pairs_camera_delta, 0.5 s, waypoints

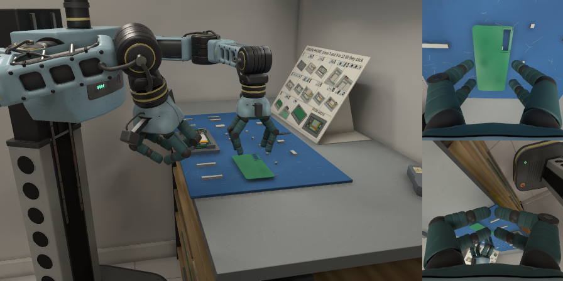R -77 35 688, 16 78 60, -91 -13 40, 4, tips 19 -10 109, 19 10 109, -19 9 109, -19 -10 109. L 107 15 952, 1 94 33, 98 -8 19, 59, tips 19 37 131, 19 -37 131, -19 -38 131, -19 37 131. Base. Camera 401, -1 -94 -33

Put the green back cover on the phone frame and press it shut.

R: position x=+0 y=+0 z=+0 grip=+1 index index_x=+0 index_y=+1 index_z=+0 middle middle_x=+0 middle_y=+0 middle_z=+0 ring ring_x=+0 ring_y=+0 ring_z=+0 | L: position x=-1 y=+40 z=+8 rotation rx=+0.1 ry=+0.5 rz=+0.2 grip=+1 thumb thumb_x=+0 thumb_y=+0 thumb_z=+0 index index_x=+0 index_y=+0 index_z=+0 middle middle_x=+0 middle_y=+0 middle_z=+0 ring ring_x=+0 ring_y=+0 ring_z=+0 | base forward=+0 left=+0 turn_left=+0.0
